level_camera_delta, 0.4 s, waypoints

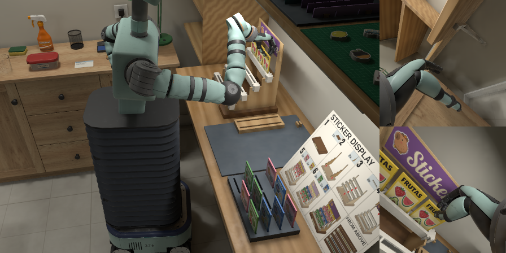R 318 718 1410, 30 95 4, 93 -30 20, 9, tips 12 29 105, 17 50 105, 3 50 106. L -187 1116 1721, 45 82 35, -65 57 -51, 81, tips 13 10 103, 18 -89 104, 3 -90 105. Base. Camera 1844, 0 62 79, 100 1 0

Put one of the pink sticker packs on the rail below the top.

R488472456500500501500t500500500i500500500m500500500 L500500500500500500500
